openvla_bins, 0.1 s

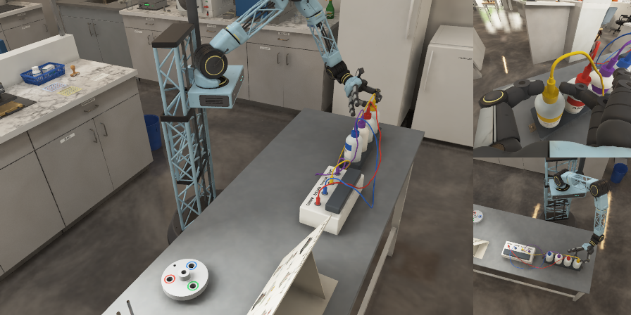R 645 -257 1862, 50 69 -53, -86 33 -39, 25, tips 0 -26 158, 30 115 165, 0 23 160, -30 115 165. Base. Camera 1039, -6 -83 -55

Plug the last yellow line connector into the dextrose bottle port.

125 124 132 128 128 128 55 128 125 128 128 129 127 128 131 128 128 129 127 128 128 128
